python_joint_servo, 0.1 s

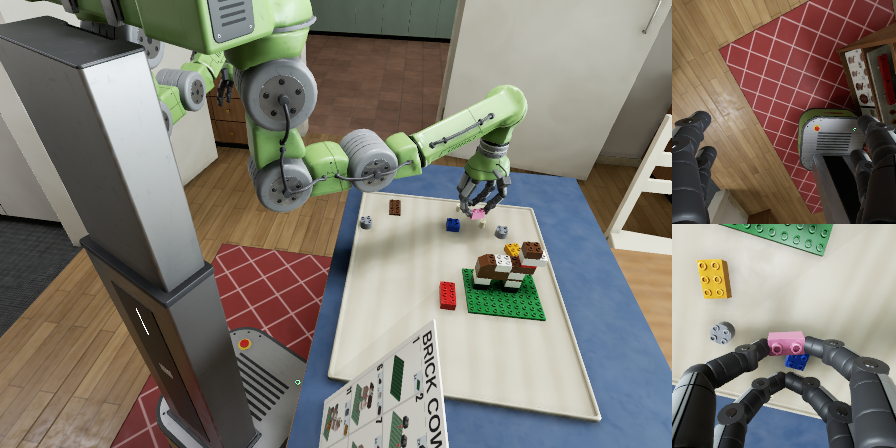R joints 35 -1 79 32 126 140 -44, 467 -463 975, 0 0 -100, -70 71 0, 24, tips 18 -18 146, 18 23 146, -18 6 145, -18 -3 146. L joints 22 -10 89 33 122 146 -170, 490 358 997, 0 0 -100, 0 -100 0, 126, tips 18 74 147, 18 -74 147, -18 -74 147, -18 74 147. Torso joints 740. Base. Camera -371 -637 1580, 62 44 -65, 58 -81 1
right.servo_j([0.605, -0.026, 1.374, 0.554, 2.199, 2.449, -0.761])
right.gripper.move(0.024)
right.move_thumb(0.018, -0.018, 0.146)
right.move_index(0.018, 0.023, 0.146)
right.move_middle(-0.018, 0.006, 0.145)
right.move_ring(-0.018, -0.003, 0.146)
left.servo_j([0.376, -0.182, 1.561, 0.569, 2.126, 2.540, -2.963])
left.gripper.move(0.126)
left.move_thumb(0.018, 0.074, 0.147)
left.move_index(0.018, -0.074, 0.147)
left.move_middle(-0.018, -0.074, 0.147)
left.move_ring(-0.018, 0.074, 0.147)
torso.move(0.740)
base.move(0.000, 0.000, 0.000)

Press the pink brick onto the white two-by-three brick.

right.servo_j([0.635, 0.065, 1.306, 0.549, 2.187, 2.467, -0.630])
right.gripper.move(0.009)
right.move_thumb(0.018, 0.014, 0.128)
right.move_index(0.018, -0.023, 0.118)
right.move_middle(-0.018, -0.034, 0.113)
right.move_ring(-0.018, 0.038, 0.111)
base.move(0.000, 0.000, -0.001)
